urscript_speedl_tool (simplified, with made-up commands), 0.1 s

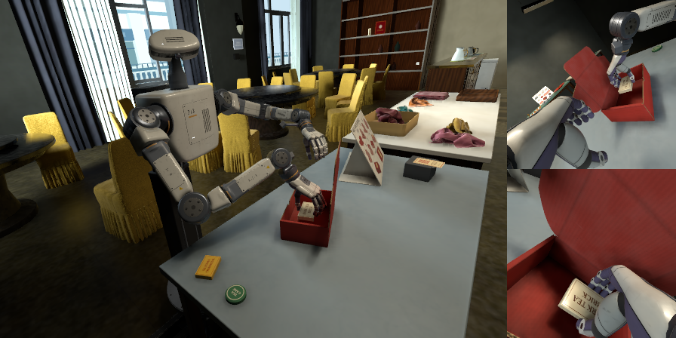R 161 521 797, -1 100 0, 94 1 -35, 51, tips 15 11 124, 21 77 125, 4 77 125, -13 78 121, -27 73 109. L 233 426 1064, 10 94 -34, -24 35 91, 62, tips 15 -8 125, 21 -85 125, 4 -85 125, -13 -86 122, -28 -88 109. Base. Camera 597, -3 40 92, 100 8 0

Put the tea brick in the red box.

right: speedl(in_tool([-0.007, 0.003, 0.107, 0.00, 0.00, 0.00]), a=5)
right: rq_move(157)
right: set_thumb([0.000, 0.000, 0.000])
right: set_index([0.000, 0.000, 0.000])
right: set_middle([0.000, 0.000, 0.000])
right: set_ring([0.000, 0.000, 0.000])
right: set_little([0.000, 0.000, 0.000])
left: speedl(in_tool([0.000, 0.000, 0.000, 0.00, 0.00, 0.00]), a=5)
left: rq_move(92)
left: set_thumb([0.000, 0.000, 0.000])
left: set_index([0.000, 0.000, 0.000])
left: set_middle([0.000, 0.000, 0.000])
left: set_ring([0.000, 0.000, 0.000])
left: set_little([0.000, 0.000, 0.000])
set_base([0.000, 0.000, 0.00])
